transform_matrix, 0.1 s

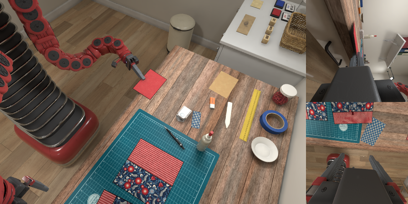R 630 -335 184, 0 0 -100, 0 -100 0, 80. L 579 315 12, 91 -40 -14, 13 -6 99, 2. Camera 915 -221 785, -24 48 -84, 86 51 4
right matrix: 1.000 0.000 0.000 0.630 0.000 -1.000 -0.003 -0.335 0.000 0.003 -1.000 0.184; gripper: 0.080
left matrix: 0.404 0.128 0.906 0.579 0.915 -0.056 -0.400 0.315 -0.001 0.990 -0.140 0.012; gripper: 0.002

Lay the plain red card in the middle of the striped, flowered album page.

right matrix: 1.000 0.000 0.001 0.630 0.000 -1.000 -0.003 -0.335 0.001 0.003 -1.000 0.184
left matrix: 0.404 0.128 0.906 0.579 0.915 -0.056 -0.400 0.315 -0.001 0.990 -0.140 0.015; gripper: 0.000
